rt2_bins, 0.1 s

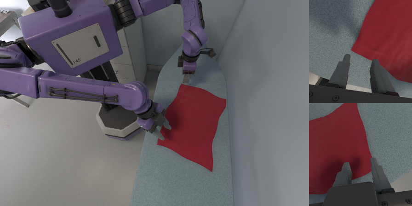R 614 87 979, 47 21 -86, 38 -92 -1, 40. L 453 334 974, 0 0 -100, 77 -63 0, 40. Camera 745 -19 1512, -42 24 -87, 56 83 -4

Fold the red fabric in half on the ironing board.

0 131 129 121 129 124 130 147 128 127 121 127 128 117 147
